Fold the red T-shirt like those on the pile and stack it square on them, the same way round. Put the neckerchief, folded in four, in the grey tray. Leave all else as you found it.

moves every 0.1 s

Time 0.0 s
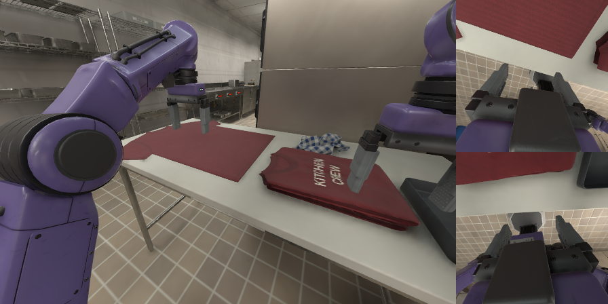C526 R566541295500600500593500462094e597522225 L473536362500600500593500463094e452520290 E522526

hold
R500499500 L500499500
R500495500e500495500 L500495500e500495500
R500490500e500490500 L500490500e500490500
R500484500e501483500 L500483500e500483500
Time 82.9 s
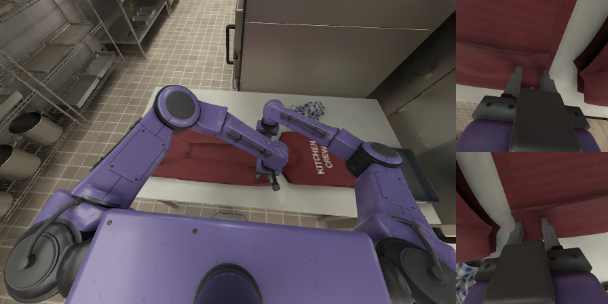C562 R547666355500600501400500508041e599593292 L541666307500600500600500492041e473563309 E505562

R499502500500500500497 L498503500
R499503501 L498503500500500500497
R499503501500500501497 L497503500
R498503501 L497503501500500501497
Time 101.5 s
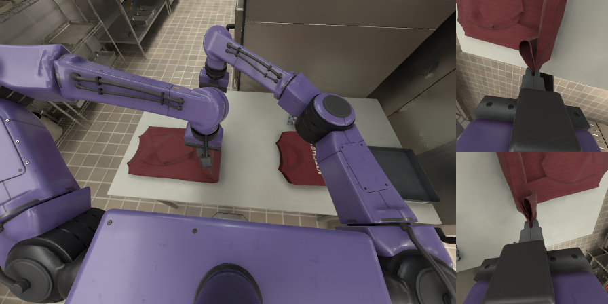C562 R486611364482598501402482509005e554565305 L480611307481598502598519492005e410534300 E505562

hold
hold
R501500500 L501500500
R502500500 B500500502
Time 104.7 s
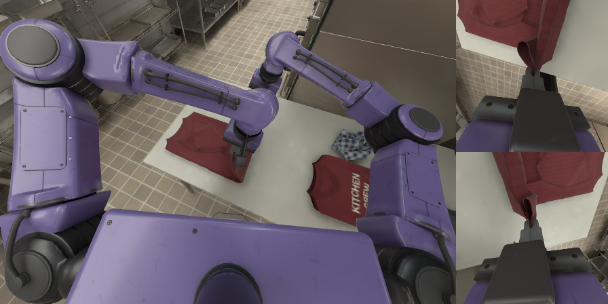C562 R530612362483598506409482538005e596567297 L508611309483598507591518462005e436536309 E505562

R532499493500506500500 L519500498500506500500 B500500527
R532499492500506500500 L520500498500506500500 B500500527
R532499492500506500500 L520500497501507500500 B500500526
R531500491499506500500 L520500496501507500500 B500500526
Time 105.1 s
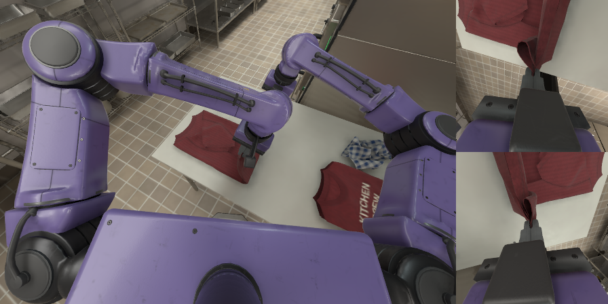C562 R540611360483598508412481544005e604566293 L514611308483598508588519456005e442537309 E505562

R531500490500506499500 L520499496500507500500 B500500526
R531500489499506499500e522502483 L519500496500506500500e517505501 B500500527
R530500489500506500500 L519500496500506500500 B500500526
R529500489500506500500 L518500495500506500500 B500500526
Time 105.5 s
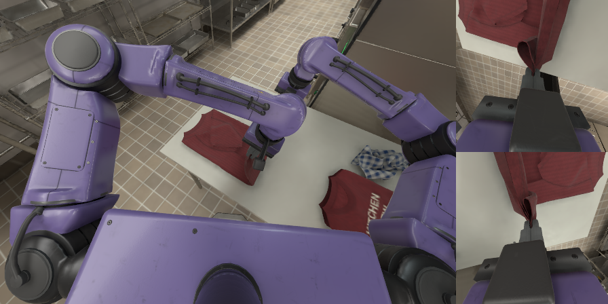C562 R551611356484598509416482551005e612567287 L521611307483598510584519449005e448538309 E505562

R529500488500506500500 L519499495500506499500 B500500525
R529500488500506500500 L519500494500506499500 B500500524
R529500487499507500500 L518500494500506499500 B500500523
R528500487499506500500 L517500494500507500500e516505499 B500500523
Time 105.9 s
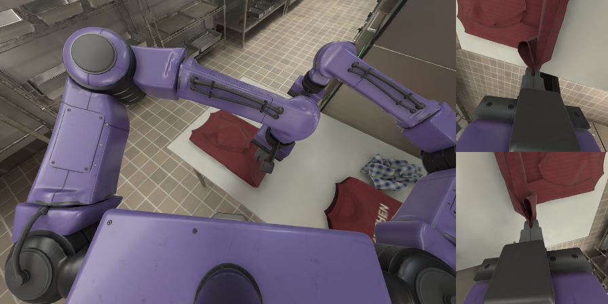C562 R562611351485598510421482558005e619566278 L528611305485598511580519443005e455539309 E505562

R527500487500506500500 L517500494500506500500e515506499 B500500523
R525500487500505499500 L516500494500506500500e515506499 B500500522
R524500487500505499500 L516500494500505500500e515504498 B500500521
R523499487500505500500 L515499494500505500500e514503497 B500500520
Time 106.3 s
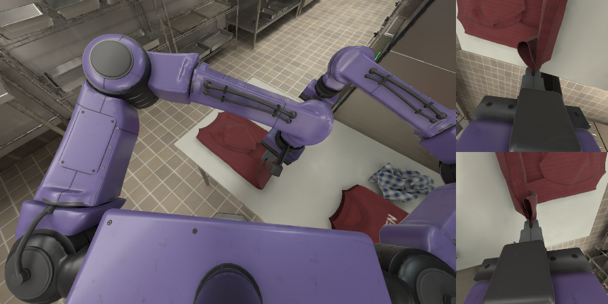C562 R571612347486598511424482563005e625566271 L534611303485598512576519437005e460541308 E505562

R523499487500505500500 L514500494500505500500e513503497 B500500519
R521500487500505500500 L514500493500505500500e512503497 B500500519
R520499488500505500500 L513500494500505500500 B500500518
R519500488500505500500 L512500494500505500500 B500500516
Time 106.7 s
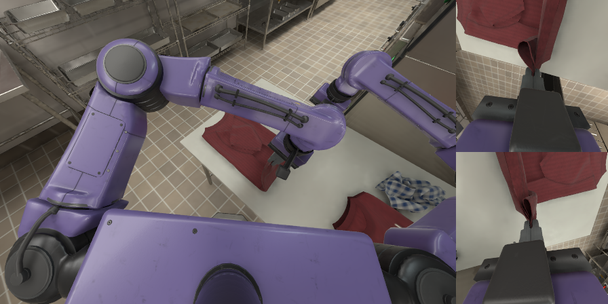C562 R578611342486598512428482567005e628566264 L538611301486598513572519433005e465542307 E505562

R519500488500504500500 L512500494500505499500 B500500515
R517500488500504500500 L511500493500504499500 B500500514
R516500489499503500500 L511499494500504500500 B500500513
R514500490499503500500 L509499495500503500500 B500500511
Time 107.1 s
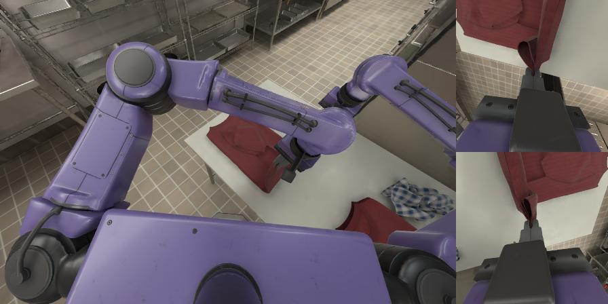C562 R584611339487598513432482571005e631566258 L542611299487598513568518429005e468542306 E505562

R513500490500503500500 L508500495500503500500 B500500510
R512500491500503499500 L507500496501503500500 B500500509
R511500492500503499500 L507500496500503500500 B500500508
R509500493 L506500496500503500500e506504499 B500500507
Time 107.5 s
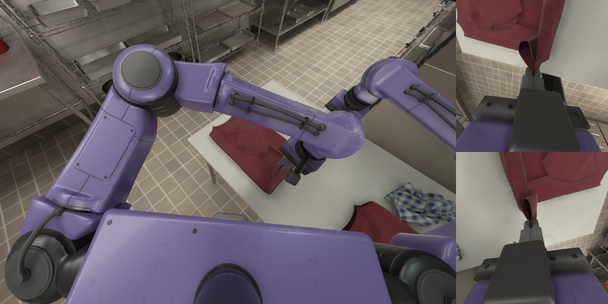C562 R588611335488598513434482573005e633567254 L545611297487598514566519427005e471542304 E505562

R508500494500502500500 L505500497e504505500 B500500505
R506499495500502500500 L504500497500502500500 B500500504
R505499496 L504500498
R505499496500501500500 L503500497
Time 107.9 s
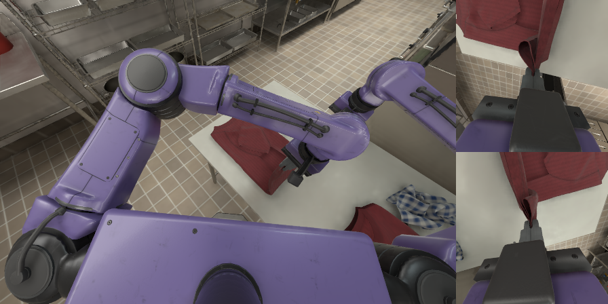C562 R590611334488598513436482575005e633567252 L547611296488598514564519426005e472543304 E505562

R504500497500501500500 L502500498500501500500
R503500498
R502500498 L501499499
hold
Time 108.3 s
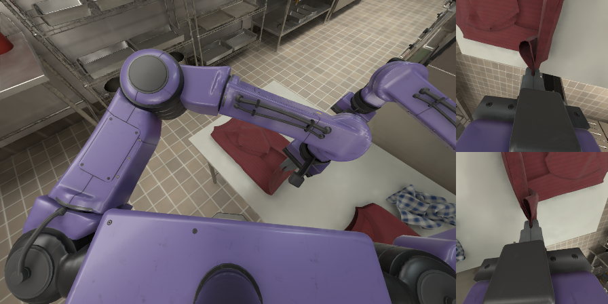C562 R591611333488598513436482575005e634567250 L547611296488598514564519425005e472544304 E505562

hold
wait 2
E498499
E481498
E451496
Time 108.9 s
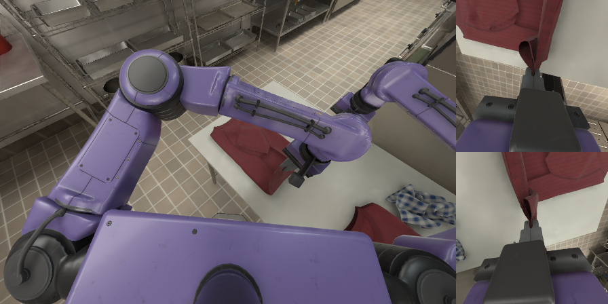C562 R590611334488598513435482574005e634567252 L546611296488598514565519426005e472543303 E504562

E421494
E404493
E410493
E436495
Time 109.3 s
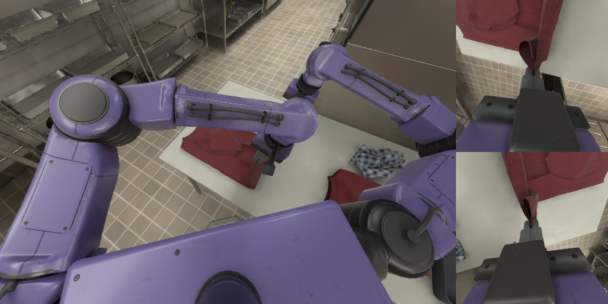C561 R558612355485598509417482553005e623567288 L527611306484598510583519447005e453544291 E488561

hold
hold
hold
hold
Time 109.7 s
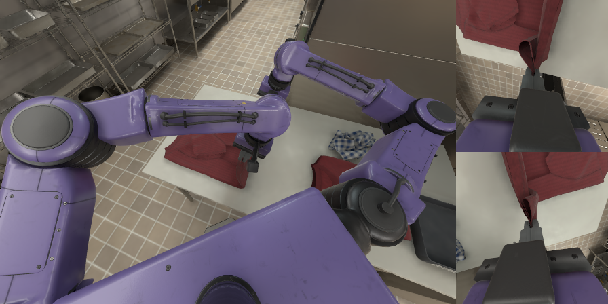C560 R536612362483598506409482538005e612567308 L514612309483598507591519462005e444544282 E478560

hold
hold
R493497501 L494497501500500499500
R485494503500499499500 L488494503
R474491506500499498500 L478491505499499498500
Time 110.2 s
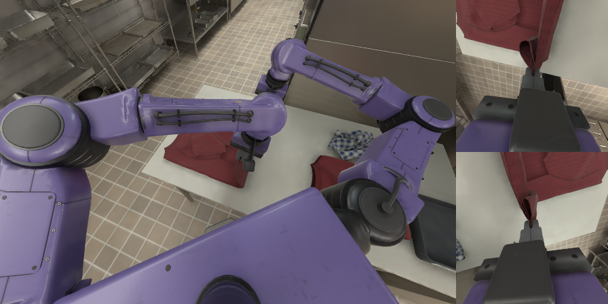C560 R534611362483598506409482538005e610567309 L512611309483598507591518462005e441544282 E478560

R466490508499498497500 L471490507498498497500
R462491510499498496500 L466492509498498496500e465501497
R461493511 L465494511498498496500e464506497
R462497512500499497500 L465498512499499497500
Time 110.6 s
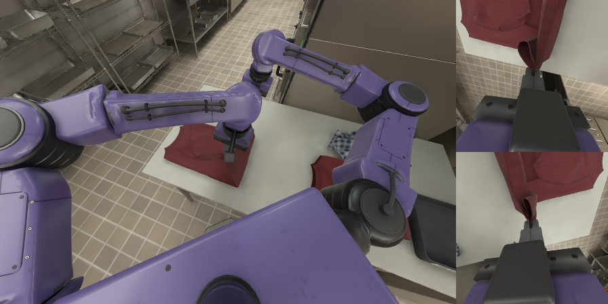C560 R521608366488599504408487536005e600564318 L501608313488599505592513464005e431544281 E478560

R463500513499500497500 L464500513499499497500
R464501513499500496500 L464502513499500497500
R463502514499500496500 L463503514498500496500e466513493
R462504513499500496500 L462504514498500496500
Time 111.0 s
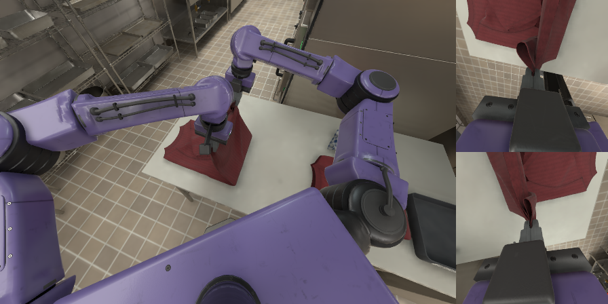C560 R508609371492600503407492536005e586562326 L488609318492600503593508464005e419546279 E478560

R463506514499500495500e454500516 L463505514498500495500
R464507513498500495500e452502514 L464507513498500495500
R465508513498500494500 L465509513498500494500
R467509512498500493500 L467510512497500493500
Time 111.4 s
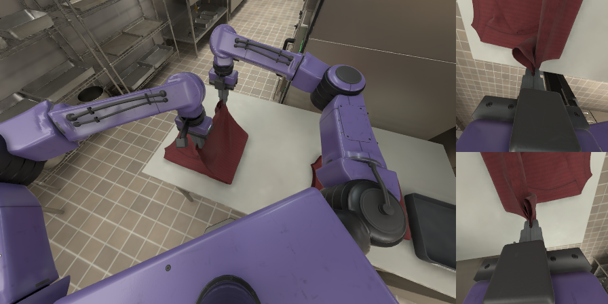C560 R496611376499600500407499536005e570562331 L475611322499600500593501464005e408552275 E478560

R471510511498500493500 L470510511497500493500
R477509508498500494500 L476508509498500493500
R483507506499500495500 L483506506498500495500e486514493
R491503503 L491503503499500497500
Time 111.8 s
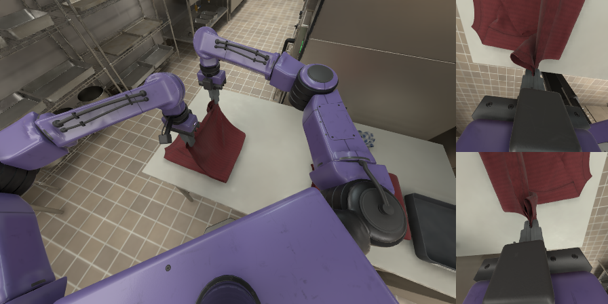C560 R488614379506600497407507536005e555562332 L468614325506600497593493464005e401557272 E478560

L497501501
hold
R501500500
hold
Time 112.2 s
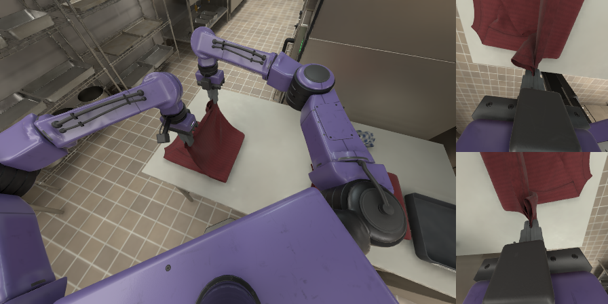C560 R487614379507600498407507536005e552562332 L467614326507600497593493464005e400558272 E478560

hold
hold
R501499499 L502500499 B501500501
R503499497 L503500498 B502500503
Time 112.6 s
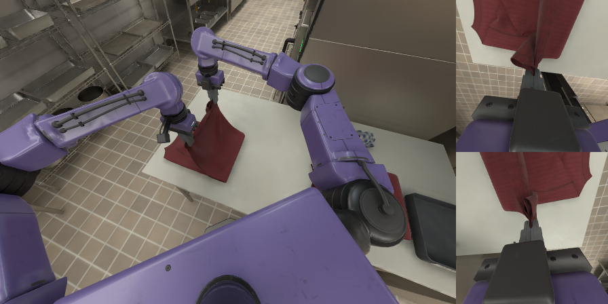C560 R488614379507600498407507536005e553562332 L467614325507600497593493464005e400558272 E478560

R505499496 L504500496 B504500506
R507500494 L505500495500501499500 B506500508
R508500493499501499500 L506500493 B508500510
R512501492499502499500 L509500493500502499500 B509500512
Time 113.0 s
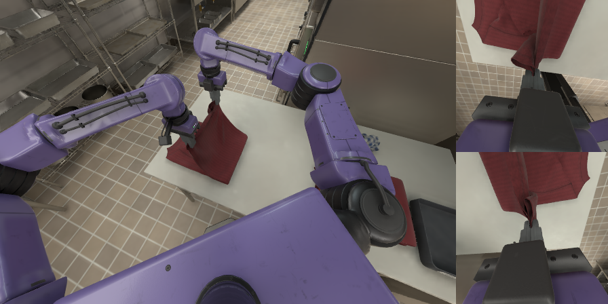C560 R490614377507600498407507537005e557562332 L469614324507600497593492463005e400558272 E478560

R515500490 L512500491500502500500 B511500514
R519500489500502500500 L514499490500503500500 B512500516
R522499487500503500500 L517499489499503500500e507499505 B513500517
R525500486500504500500e530501497 L518500488499503500500e508501506 B514500519
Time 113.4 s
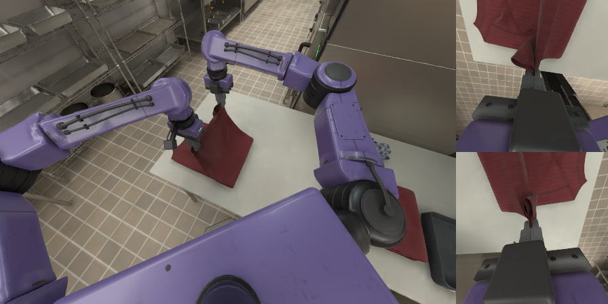C560 R497614373507600497408507539005e565561331 L474614320507600497591493460005e402557273 E478560

R527500484499504500500 L520500487499503500500 B516500520
R528500484499504499500 L521500487500504500500 B517500521
R530500483499504499500 L522500487500504499500 B517500522
R532500482500504499500 L523500486500505499500 B517500523
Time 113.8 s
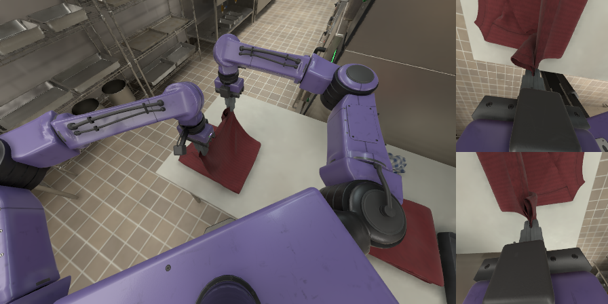C560 R506614367507600497410507544005e577561328 L481614315507600496590492456005e406557275 E478560

R533500480500505500500 L524500484500505499500e512499507 B517500523
R533499480500505500500 L525499484500505500500e514500508 B518500523
R534499480499505500500 L525500484500505500500 B518500523
R534500480499505499500 L524500485500505500500 B517500523
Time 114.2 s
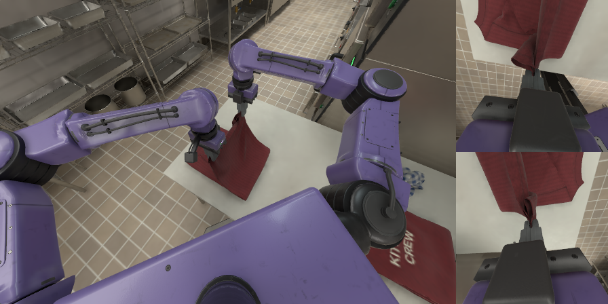C560 R518614360506600497413507549005e589561324 L490614310506600496587493451005e410556277 E478560

R533500480499505499500e533504482 L523500485500505499500 B516500522
R532499479499505499500 L523499484500505499500 B516500521
R531499479500505500500 L523499484500505499500 B516500520
R530500480500505500500 L521499485500505500500e515499506 B515500518
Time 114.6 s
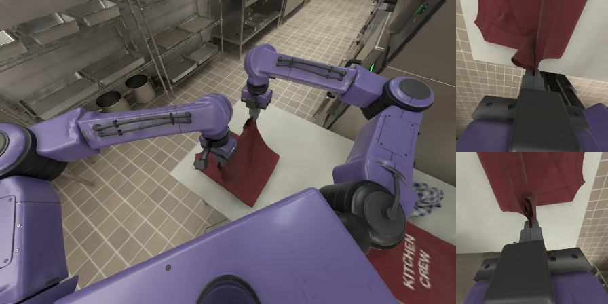C560 R528614354506600496416507554005e599562319 L497614306507600496584492446005e414555280 E478560

R528500482500505500500 L520500487500505500500e515500506 B513500517
R526500483499504499500 L518500488500504500500e515501506 B512500515
R523500484499504499500 L517500488500504500500 B510500514
R520500485499503499500 L514500489500504500500 B509500511
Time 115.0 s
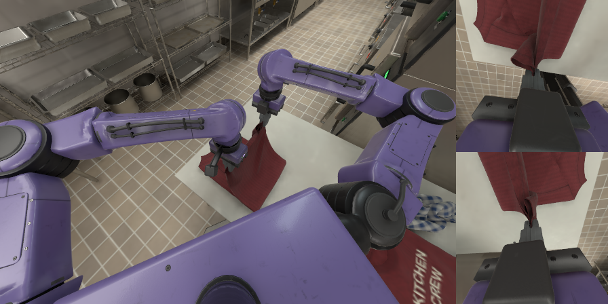C560 R538614347506600496419507559005e608563310 L504614301506600496581493441005e420555281 E478560

R518500488500503500500 L512500491 B507500509
R516499490500503500500 L511499493499503499500 B506500507
R513500493 L509499495 B504500505
R510500494500502499500 L507499497500502500500
